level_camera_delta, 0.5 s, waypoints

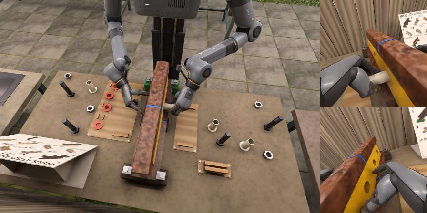R -74 681 421, 86 50 -13, -21 11 -97, 67, tips 17 -10 123, 29 103 125, 6 44 75, -13 40 67. L 57 678 400, -46 89 6, 14 1 99, 24, tips 17 -24 123, 25 -66 125, 6 -64 124, -14 -43 57. Base. Camera 795, 0 86 51, 100 0 0

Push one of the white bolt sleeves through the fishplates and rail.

R500500500t499500500i500501499m500500499r500499500 L489500501500500500485t502483496i499510497m500507498r500500500
